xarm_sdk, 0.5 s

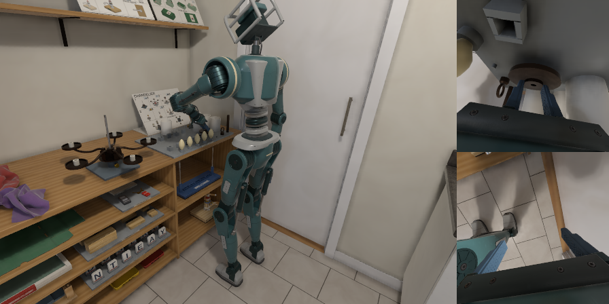R 83 -329 482, 0 0 -100, 0 -100 0, 110. L 487 -114 856, -4 -66 -75, 100 -4 -2, 35. Base. Camera -727 1040 1421, 60 -69 -41, -74 -67 5
right.set_servo_cartesian([82.8, -329.3, 481.8, 179.9, -0.2, 0.2])
right.set_gripper_position(850)
left.set_servo_cartesian([487.1, -113.6, 856.4, -178.2, 41.1, 89.1])
left.set_gripper_position(268)
base.move(0.0, 0.0, 0.0)

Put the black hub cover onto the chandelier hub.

right.set_servo_cartesian([82.7, -329.3, 482.0, 179.8, -0.2, 0.2])
left.set_servo_cartesian([490.8, -2.9, 914.7, -163.0, 21.7, 123.1])
left.set_gripper_position(200)
base.move(0.0, 0.1, 0.0)
